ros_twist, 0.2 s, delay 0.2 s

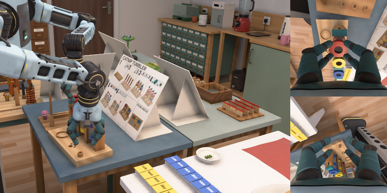R 332 -341 170, -10 19 -98, -100 -1 10, 36, tips 18 -26 131, 19 26 131, -19 26 131, -19 -26 131. L 293 -12 183, -1 1 -100, 89 46 0, 25, tips 20 19 130, 19 -22 130, -19 -21 131, -19 21 130. Base. Camera 361 -1252 661, 16 92 -36, 99 -16 4

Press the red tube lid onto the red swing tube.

right_twist: {linear: {x: 0.000, y: 0.000, z: 0.000}, angular: {x: 0.00, y: 0.00, z: 0.00}}
right_gripper: {position: 0.036}
right_thumb: {thumb_x: 0.000, thumb_y: 0.000, thumb_z: 0.000}
right_index: {index_x: 0.000, index_y: 0.000, index_z: 0.000}
right_middle: {middle_x: 0.000, middle_y: 0.000, middle_z: 0.000}
right_ring: {ring_x: 0.000, ring_y: 0.000, ring_z: 0.000}
left_twist: {linear: {x: 0.000, y: 0.000, z: 0.000}, angular: {x: -0.02, y: -0.02, z: -0.06}}
left_gripper: {position: 0.010}
left_thumb: {thumb_x: 0.000, thumb_y: 0.000, thumb_z: 0.000}
left_index: {index_x: 0.000, index_y: 0.000, index_z: 0.000}
left_middle: {middle_x: 0.000, middle_y: 0.000, middle_z: 0.000}
left_ring: {ring_x: 0.000, ring_y: 0.000, ring_z: 0.000}
cmd_vel: {linear: {x: 0.000, y: 0.000}, angular: {z: 0.00}}
